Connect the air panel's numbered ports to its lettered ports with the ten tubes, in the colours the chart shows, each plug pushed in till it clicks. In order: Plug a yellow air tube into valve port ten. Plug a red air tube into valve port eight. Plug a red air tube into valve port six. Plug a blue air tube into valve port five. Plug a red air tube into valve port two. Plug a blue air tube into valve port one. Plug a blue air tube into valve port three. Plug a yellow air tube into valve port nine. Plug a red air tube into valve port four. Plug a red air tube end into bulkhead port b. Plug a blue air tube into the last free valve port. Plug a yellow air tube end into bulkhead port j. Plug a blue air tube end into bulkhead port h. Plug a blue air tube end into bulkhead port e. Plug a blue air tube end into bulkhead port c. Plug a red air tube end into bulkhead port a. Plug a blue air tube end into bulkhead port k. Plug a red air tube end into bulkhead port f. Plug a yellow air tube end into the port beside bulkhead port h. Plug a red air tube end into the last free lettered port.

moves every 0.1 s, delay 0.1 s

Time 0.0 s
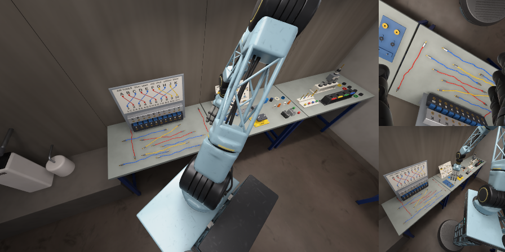C553 R556695419500600499430499428152t500408676i530590678m500590678r470590678e557530355 E454553

hold
Ri500503499r500503499
Ri500513494r500513494
Ri500520490r500520490
Ri500528483r500528483
Ri500522485r500522485
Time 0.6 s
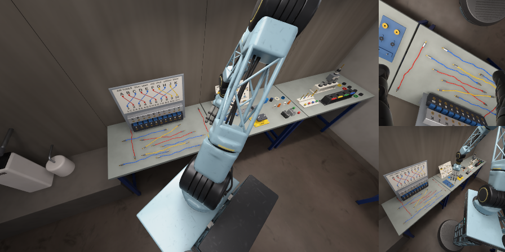C553 R556695419500600499430499428152t500408676i530605671m500590678r470605671e557530355 E454553

Ri500512490r500512490
Ri500506494r500506494
Ri500504496r500504496
Ri500505495r500505495
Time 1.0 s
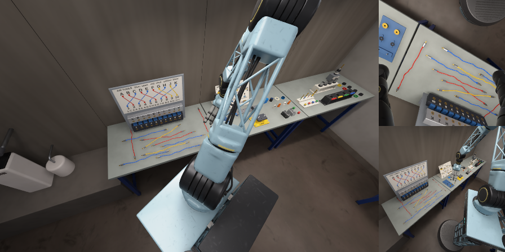C553 R556695419500600499430499428152t500407676i530620661m500590678r470620661e557530355 E454553

R500501500t500504500m500497500
R500503500t500507500m500493500
R500503500t500510500m500490500
Rt500511500m500490500
Rt500510499m500490499
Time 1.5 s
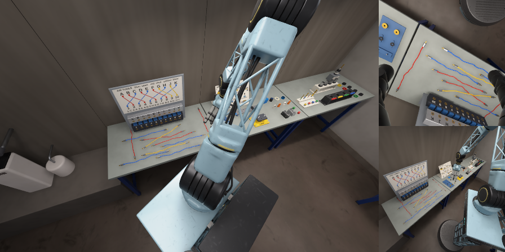C553 R556696419500600499430499428142t500416676i530619662m500581679r470619662e557530356 E454553

Rt500508499m500490499
Rt500506499m500489499
Rt500506500m500489500
Rt500507500m500489500 B500500498
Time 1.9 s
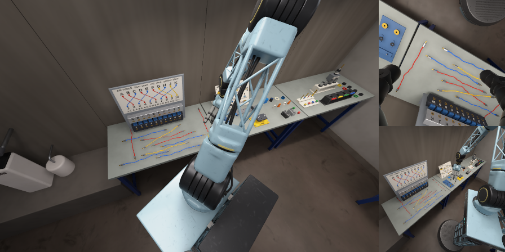C553 R556696419500600499430499428119t500425676i530619662m500568678r470619662e557530356 E454553

Rt500508500m500489500 B503500491
Rt500508500m500489500 B507500479
Rt500509500m500489500 B511500465
R500501500t500509500m500488498 B514499453
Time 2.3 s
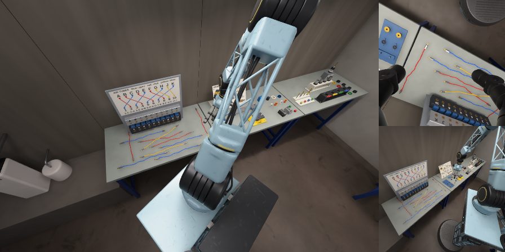C553 R556696419500600499430499428098t500433676i530619662m500555678r470619662e557530356 E454553

Rt500509500m500488493 B517499443
R502500499t500509500m500488488 B520499436
Rt500509500m500489485 B522499431
Rt500509500m500490489 B522499428
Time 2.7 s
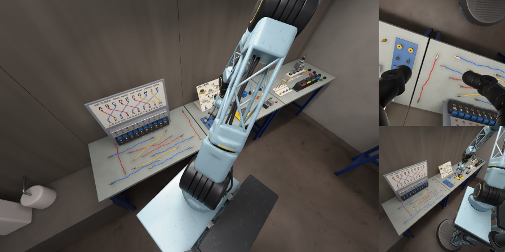C553 R557696419500600499430499428072t500443676i530619662m500539669r470619662e556530356 E454553

Rt500510496m500490494 B521499430
Rt500511491m500490498 B520499434
Rt500511486m500490499 B518499440
Rt500510485m500495500 B516499449
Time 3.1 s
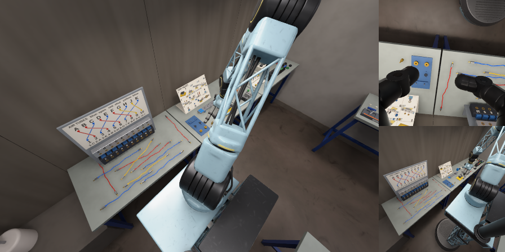C553 R557696419500600499430499428047t500456671i530619662m500527660r470619662e556530356 E454553

Rt500510489m500495500 B512499461
R499500500t500509494 B508500475
Rt500507499 B504500488
R498499500t500506501
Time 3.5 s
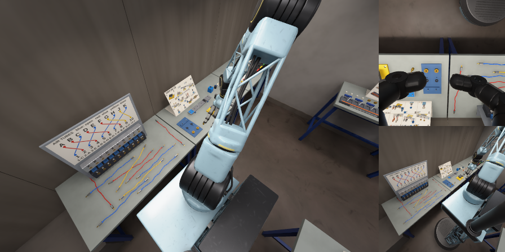C553 R557696419500600499430499428030t500468657i530619662m500521660r470619662e558530355 E454553

Rt500505501
Rt500506500
Rt500505500
Rt500505500
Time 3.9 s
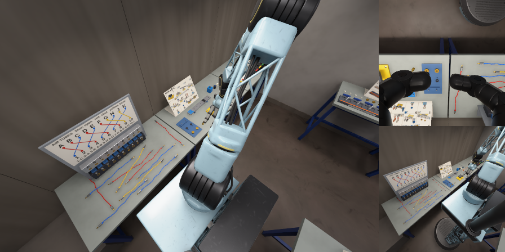C553 R556696419500600499430499428023t500474658i530619662m500520660r470619662e557530356 E454553

Rt500501499i500505496m500496499r500505496
Rt500499500i500505495m500499500r500505495
Rt500500499m500499500
Rt500502500i500505496m500502500r500505496
E501500
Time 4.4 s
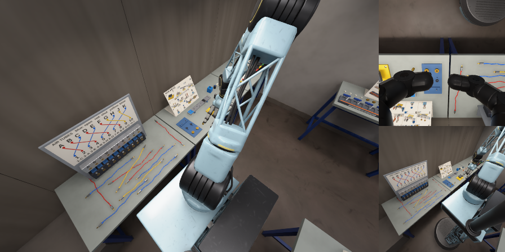C553 R556696419500600499430499428019t500476658i530620661m500518660r470620661e557530356 E454553

E514494
E541481
E575465
E602452
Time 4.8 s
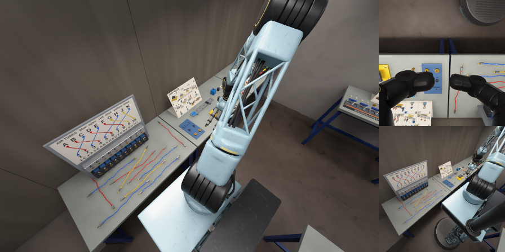C552 R566697415500600499427499432019t500478658i530623658m500520660r470623658e564531352 E457551

E614447
E606451
E579464
hold
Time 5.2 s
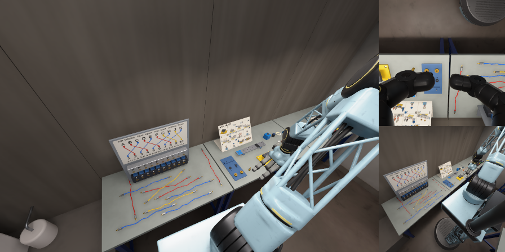C540 R640701368500600499405499470019t500478658i530623658m500520660r470623658e611535312 E482540

hold
hold
hold
hold
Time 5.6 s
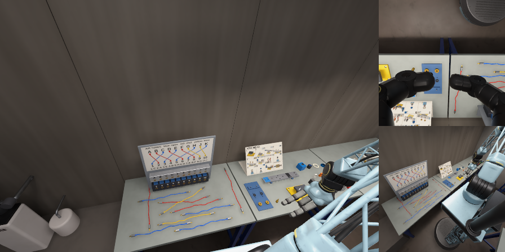C536 R660703345499600499401499485019t500478658i530623658m500520660r470623658e623537294 E491536

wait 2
R500501500
R500503500e500503500
R500507500e500507500
R500511500e499512500
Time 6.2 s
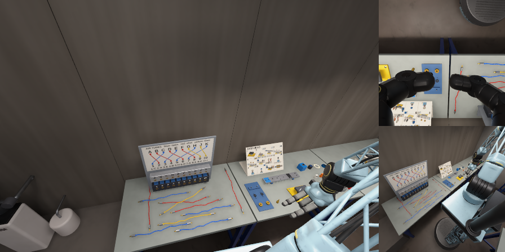C536 R660703345499600499401499485019t500478658i530623658m500520660r470623658e623536294 E491536

R499515500e499515499
R499519500e500519499
R500522500e501521501
R500525500e502523502
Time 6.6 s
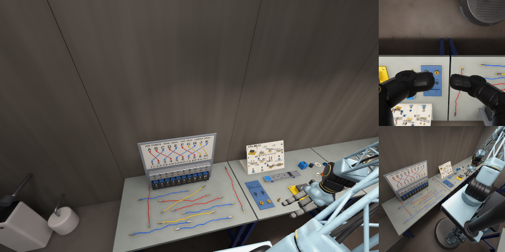C536 R660703345499600499401499485019t500478658i530623658m500520660r470623658e623536294 E491536

R500526500e502523502
R500523500e501522501
R500519500e499520500
R500519499e499520499
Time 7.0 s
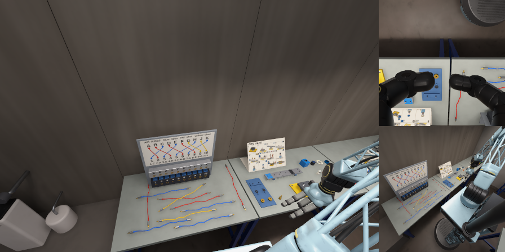C536 R660705345499600499401499485019t500478658i530623658m500520660r470623658e624537295 E491536

R500521499e500521499
R500522500e500522500
R500522500e500522500
R500522500e500522500
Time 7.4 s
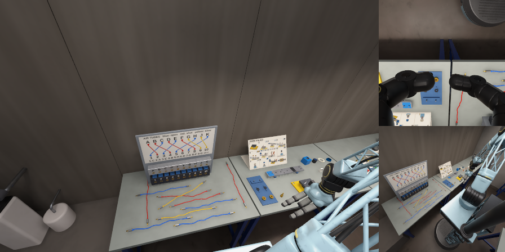C536 R660705345499600499401499485019t500478658i530623658m500520660r470623658e623537295 E491536

R499521500e500521500
R500519500e499520500
R500520500e500520500
R500521500e500521500
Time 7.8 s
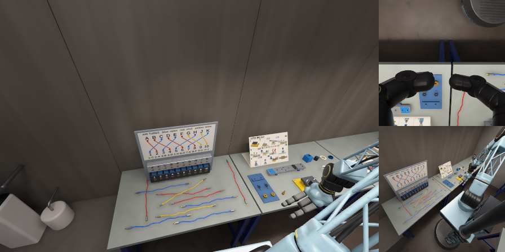C536 R660704345499600499401499485019t500478658i530623658m500520660r470623658e623537295 E491536

R500522500e500522500
R500521500e499521499
R499521500e500521500
R499520500e500520500
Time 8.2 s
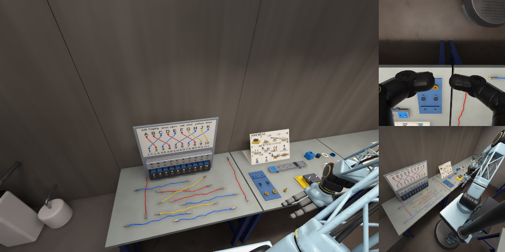C536 R660704345499600499401499485019t500478658i530623658m500520660r470623658e624537295 E491536

R500521500e500520500
R500521500e500521500
R500521500e500521500
R500520500e500521500
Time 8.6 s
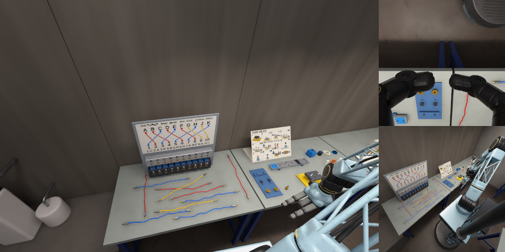C536 R660705345499600499401499485019t500478658i530623658m500520660r470623658e624537295 E491536

R500520500e499520499
R500520500e499521499
R500521500e500522500
R500521500e500521500
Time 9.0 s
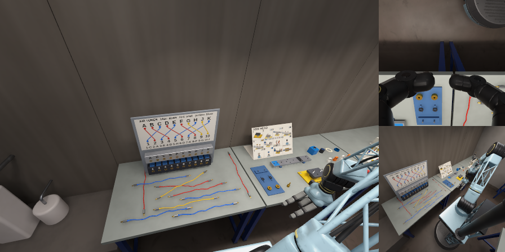C536 R660704345499600499401499485019t500478658i530623658m500520660r470623658e623536295 E491536

R499521500e500521500
R499521500e500521500
R500518500e499520499
R500515500e497517497
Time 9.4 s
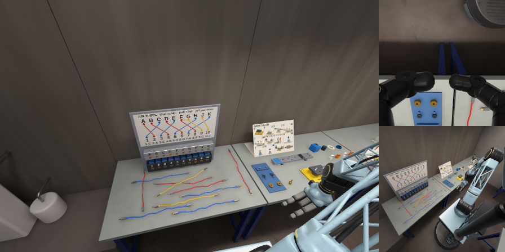C536 R660704345499600499401499485019t500478658i530623658m500520660r470623658e624537295 E491536

R500511500e497513498
R499506499e499507499
R500502500
hold
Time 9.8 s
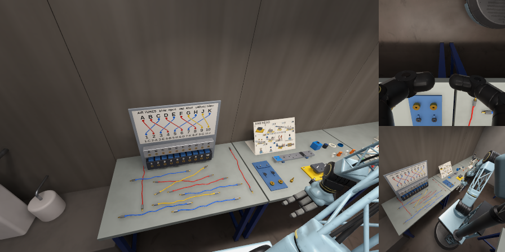C536 R660702345500600499401499485019t500478658i530623658m500520660r470623658e622537294 E491536

hold
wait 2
R499501500
R496501503
R492501507
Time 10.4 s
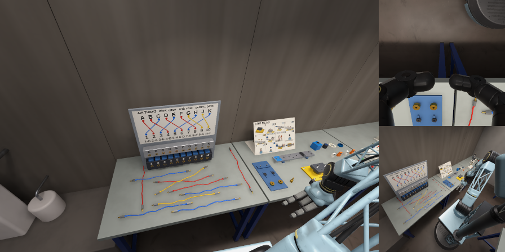C536 R660703345499600499401499485019t500478658i530623658m500520660r470623658e623537294 E491536

R487501512499499501500e500502504
R481501517499499502500e502504504
R476501521499499502500e502504507
R470501525499498502500e501503510
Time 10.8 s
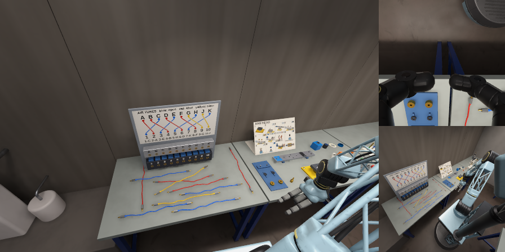C536 R655703350498600498401498484019t500478658i530623658m500520660r470623658e623537296 E491536

R465501528499498502500e500504512
R460500530499498502500e500505513
R455499532499498502500e500506513
R450498533499498502500e500506515
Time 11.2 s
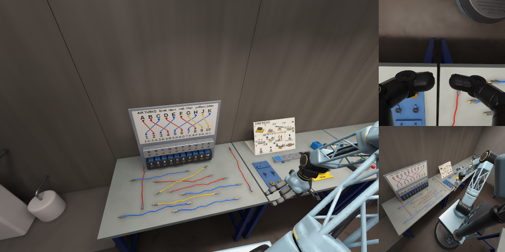C536 R640703361496600496402495482019t500478658i530623658m500520660r470623658e622539301 E491536

R447497533499498502500e499507516
R444495532499498502500e499507517
R441493531499498501500e498507518
R438492530499498500500e498508519
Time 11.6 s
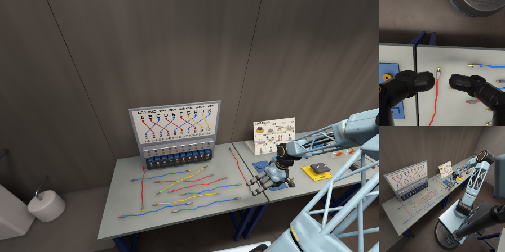C536 R618702375494600494402493479019t500478658i530623658m500520660r470623658e621541308 E491536

R436491528500498500500e497508519
R435488526501498500500e497508518
R435486523501498500500e496508518
R436485520502498499500e495508518
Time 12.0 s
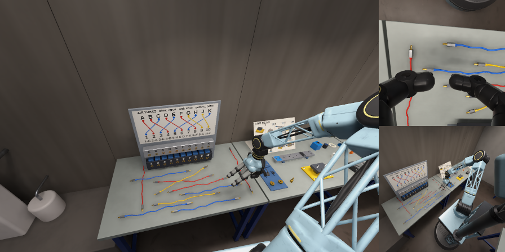C536 R591698388495600494403494476019t500478658i530623658m500520660r470623658e619544317 E491536

R436483518503499499500e495508518
R437481516504499499500e495508518
R439480514505500499500e494507517
R441480511505500500500e494507516
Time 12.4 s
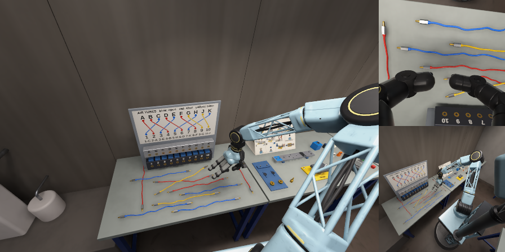C536 R564690396498600497403498474019t500478658i530623658m500520660r470623658e616547325 E491536

R444480508505500500500e494507515
R448479506506501501500e494507514
R451479504506501501500e495506513
R455479503506501501500e495506512
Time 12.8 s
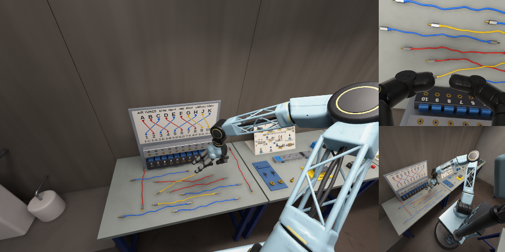C536 R540681400499600506403501475019t500478657i530623658m500520660r470623658e613549332 E491536

R459480502505501502500e495505511
R464482501505501502500e496505509
R469484500505501502500e496504508
R475486499504501502500e497504506
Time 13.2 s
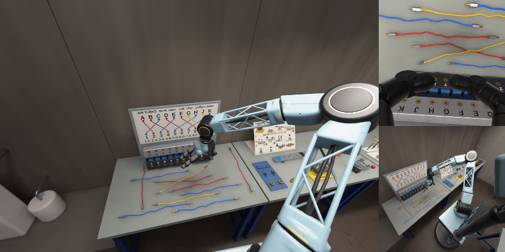C536 R522673402498599514403501477019t500478657i530623658m500520660r470623658e610552337 E491536

R480488499503501502500e497503505
R484491499502501501500e498503505
R489494500502500501500e499502503
R495497500
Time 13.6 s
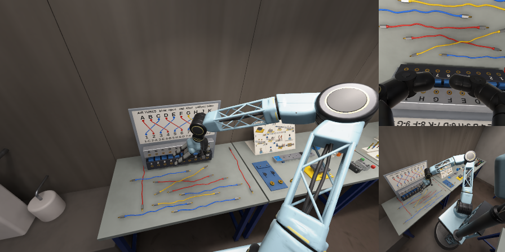C536 R512668401496598518402500479019t500478657i530623658m500520660r470623658e608553339 E491536

hold
hold
hold
R495504500499496500500
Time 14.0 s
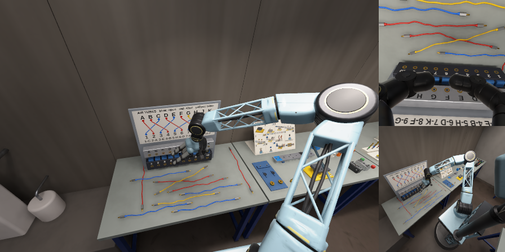C536 R511667401496598520402500478019t500478657i530623658m500520660r470623658e608553339 E491536

R490510499499491500500
R482520499498482499500
R473528497498473498500e495532533
R467534497498467498500e492541540
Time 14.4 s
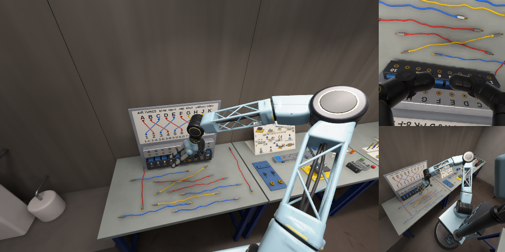C536 R507671401494598517406500465019t500478657i530623658m500520660r470623658e608557345 E491536

R465537497497465498500e486543541
R464538497498464498500e481542539
R463538496498464497500e475542538
R462538496499464497500e470540535
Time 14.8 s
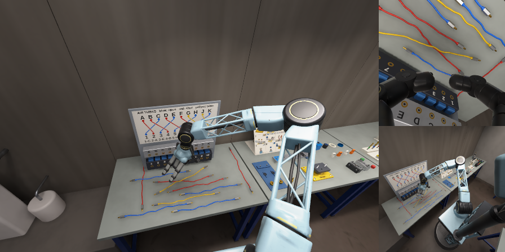C536 R492687399490599508436500423019t500478657i530623658m500520660r470623658e602576362 E491536

R463538496499464497500e466538532
R463538496500464497500e463537529
R463538495500464497500e460535526
R462538495501464496500e457534523
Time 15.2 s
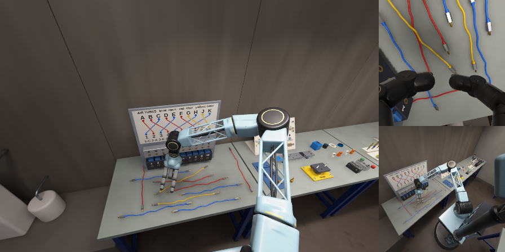C536 R476703398493600501486500401019t500478657i530623658m500520660r470623658e587593376 E491536

R463537496502465496500e456533520
R467533496502468497500
R472528496502473498500
R480519497502481499500
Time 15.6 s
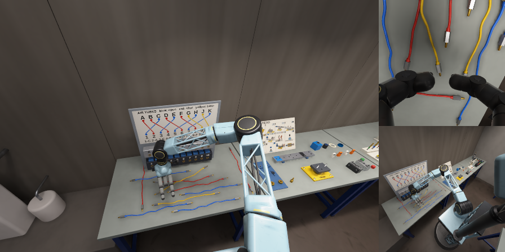C536 R461719396499600499537500407019t500478657i530623658m500520660r470623658e569607385 E491536

R488512498501489500500
R495505500501495500500
hold
hold
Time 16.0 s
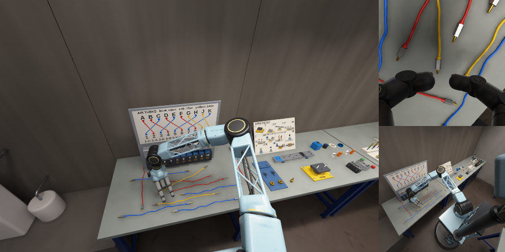C536 R455726395500600500555500417019t500478657i530623658m500520660r470623658e561611387 E491536

hold
R501505501e503507501
R502513502
R504526505
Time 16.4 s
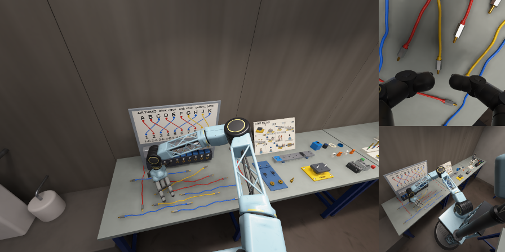C536 R455726395500600501555501417019t500478657i530623658m500520660r470623658e561611387 E491536

R505536506e500521503
R504540506500499501500e500526503
R504539505e498526503
R502532503e498520502
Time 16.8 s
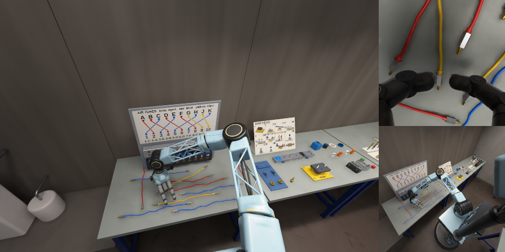C536 R457740398500600500556500417019t500478657i530623658m500520660r470623658e561620388 E491536

R501526501e495517502
R500517501e496511501
R501510500e499504500
Re500504500
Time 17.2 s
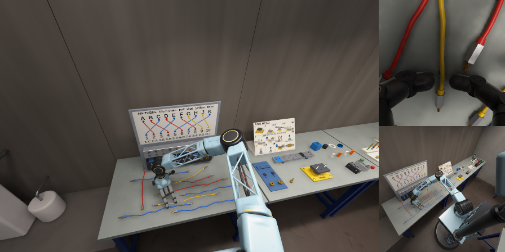C536 R457752399499600500556500417019t500478657i530624658m500520660r470623658e559628389 E491536

R501504500r500502498
R501503500i500501499
Rr500502498
Rt500501500i500499500m500499500r500501499
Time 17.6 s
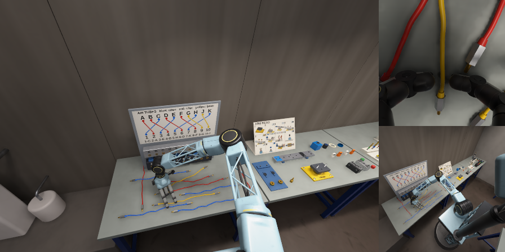C536 R457752399501600498556498417019t500478657i530625656m500520660r470624657e558629389 E491536

Rt500505500m500496500
hold
Rm500496500
Rt500503500m500496500r500501499
Rt500503500m500496500
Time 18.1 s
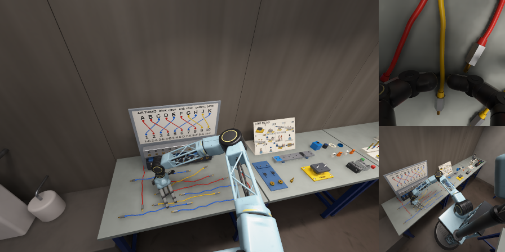C536 R457752399501600498556498417011t500482657i530624657m500516660r470624658e558628389 E491536

Rt500503500m500496500
Rt500504500m500496500
Rt500504500m500496500
Rt500504500m500496500
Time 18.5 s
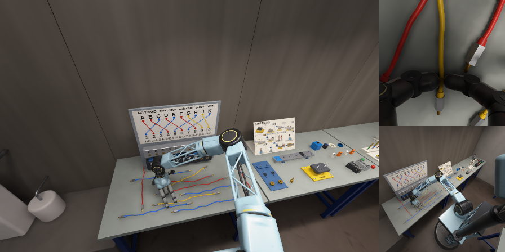C536 R457752399501600498556498417004t500485658i530624658m500512660r470624658e558628389 E491536

Rt500504500m500495500
Rt500505500m500495500
Rt500503498m500494497r500500499
Rt500510493i500497502m500484490r500497502
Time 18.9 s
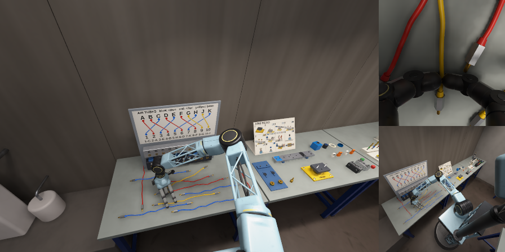C536 R457752399501600499556499417000t500487659i530624658m500511661r470624658e558628389 E491536

Rt500516489i500494506m500475482r500494505
Rt500518487i500490508m500473480r500491507
Rt500517488i500488509r500490508
Ri500492507r500489509
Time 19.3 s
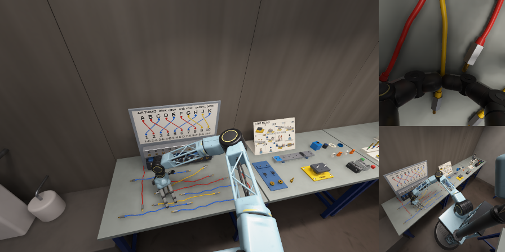C536 R457752398501600497556497417000t500489658i530622659m500508659r470620661e558628389 E491536

Ri500492506r500489508
Rr500489508
Rr500490507
Rr500492506
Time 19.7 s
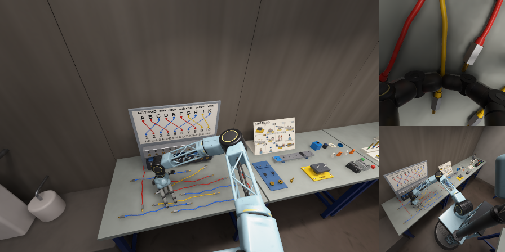C536 R457752398501600497556497417000t500489658i530622660m500508659r470620661e558629389 E491536

hold
R500502502r500492506
R500500502i500492506r500492506
R500496502
